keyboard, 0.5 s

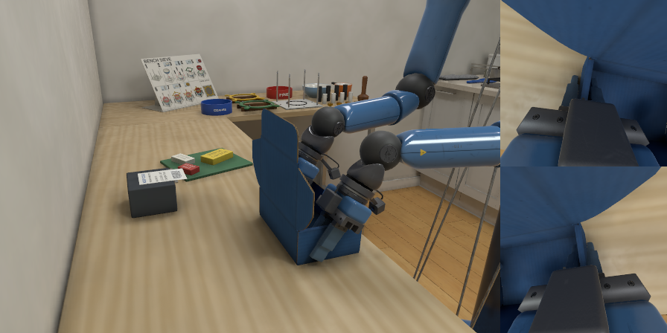R 58 401 820, -54 82 -18, -31 0 95, 15. L 120 407 622, -53 83 -17, -31 0 95, 22. Base. Camera 432, 0 35 94, 100 1 0

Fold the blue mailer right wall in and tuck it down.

R> d1 w1 x3
